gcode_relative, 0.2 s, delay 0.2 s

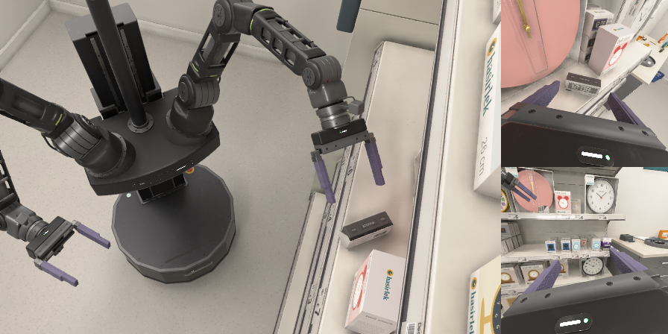R 451 -269 1084, 81 58 -7, 58 -78 24, 110. L 652 337 1292, 82 -8 -57, -10 -100 0, 110. Camera 937 -72 2115, -46 24 -86, 46 89 0

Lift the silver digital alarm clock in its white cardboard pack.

T1 G91 G1 X-0.7 Y0.1 Z0.3
T2 G91 G1 X14.0 Y0.1 Z-7.8
